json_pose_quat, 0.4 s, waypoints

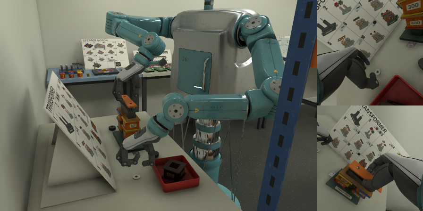R 467 9 173, 2 -1 -100, 97 -23 2, 25, tips 15 25 124, 21 65 125, 3 65 125. L 562 224 37, 0 0 -100, -85 52 0, 18, tips 17 -23 106, 17 -69 107, 6 -43 75. Base. Camera 875 747 451, -56 -75 -34, -80 59 2
{"right": {"position": [0.467, 0.009, 0.173], "rotation": [0.010, 0.783, 0.621, 0.005], "gripper": 0.025, "thumb": [0.015, 0.025, 0.124], "index": [0.021, 0.065, 0.125], "middle": [0.003, 0.065, 0.125]}, "left": {"position": [0.562, 0.224, 0.037], "rotation": [0.001, -0.490, 0.871, 0.001], "gripper": 0.018, "thumb": [0.017, -0.023, 0.106], "index": [0.017, -0.069, 0.107], "middle": [0.006, -0.043, 0.075]}, "base": [0.000, 0.000, 0.000]}

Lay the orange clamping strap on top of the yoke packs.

{"right": {"position": [0.467, 0.009, 0.174], "gripper": 0.010, "thumb": [0.014, 0.041, 0.120], "index": [0.021, 0.057, 0.123], "middle": [0.004, 0.058, 0.123]}, "left": {"position": [0.562, 0.223, 0.027], "thumb": [0.017, -0.024, 0.106], "middle": [0.006, -0.044, 0.075]}}
